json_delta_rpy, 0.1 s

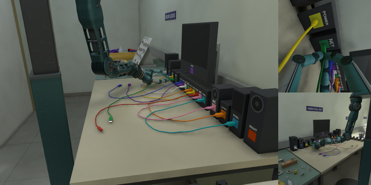R 550 158 899, 90 -42 -14, -21 -68 71, 3, tips 0 -12 152, 7 4 153, -8 4 153. Base. Camera -78 -922 1210, 36 88 -30, 92 -38 -3

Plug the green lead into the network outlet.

{"arm": {"position": {"x": 0.6, "y": 0.0, "z": 0.2}, "grip": 0.01}}
